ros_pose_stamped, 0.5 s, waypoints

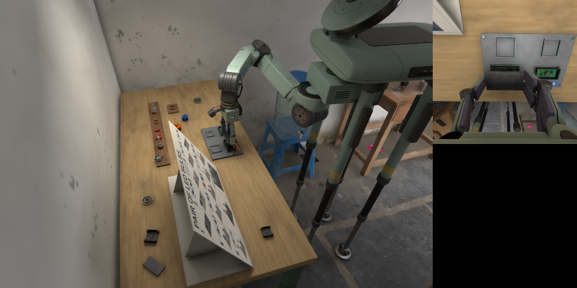R 568 37 954, 0 0 -100, 18 -98 0, 71. Base. Camera 679 900 1657, -5 -76 -65, -100 9 -3
pose: {position: {x: 0.5683, y: 0.0367, z: 0.9538}, orientation: {x: 0.996, y: 0.091, z: -0.001, w: 0.001}}
gripper: {position: 0.0715}
base: {forward: 0.0000, left: 0.0000, turn_left: 0.000}

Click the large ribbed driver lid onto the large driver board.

pose: {position: {x: 0.5686, y: 0.0366, z: 0.9407}, orientation: {x: 0.996, y: 0.092, z: -0.001, w: 0.001}}
gripper: {position: 0.0616}
base: {forward: 0.0001, left: 0.0000, turn_left: 0.000}
